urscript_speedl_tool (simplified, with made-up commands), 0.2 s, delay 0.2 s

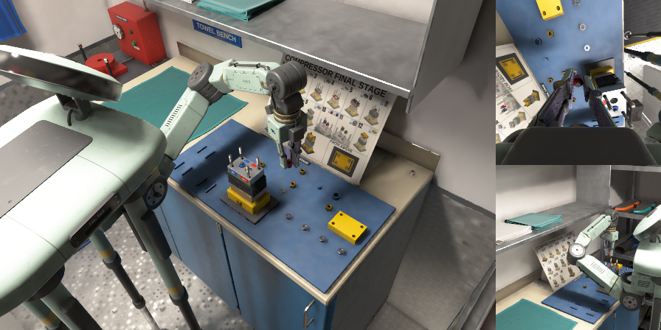R 48 708 729, 1 100 0, -86 1 -51, 16. Base. Camera 912, -6 70 71, 100 9 0

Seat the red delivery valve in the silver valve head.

speedl(in_tool([-0.084, 0.146, -0.067, 0.02, 0.00, 0.71]), a=5)
rq_move(238)
set_base([0.000, 0.000, 0.00])
